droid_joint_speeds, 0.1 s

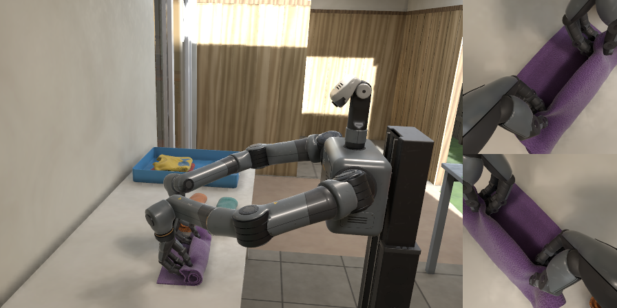R joints 70 30 -69 65 93 -84 31, 578 -57 844, -74 -2 -67, 64 30 -71, 9, tips 18 32 124, 24 57 125, 6 58 124, -13 51 121. L joints 68 41 -72 74 96 -82 34, 567 112 842, -74 -4 -67, -66 24 72, 1, tips 17 -40 122, 25 -58 125, 6 -56 124, -13 -52 121. Torso joints 630. Base. Camera 312 1264 1605, 10 -95 -30, -99 -11 3

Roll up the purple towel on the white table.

[0.07, -0.37, 0.07, -0.73, 0.28, -0.47, -0.30, 1.00, 0.000, 0.000, 0.000, 0.000, 0.000, 0.000, 0.000, 0.000, 0.000, 0.000, 0.000, 0.000, 0.03, -0.27, 0.06, -0.53, 0.31, -0.45, -0.18, 1.00, 0.000, 0.000, 0.000, 0.000, 0.000, 0.000, 0.000, 0.000, 0.000, 0.000, 0.000, 0.000, 0.000, 0.000, 0.000, 0.00]
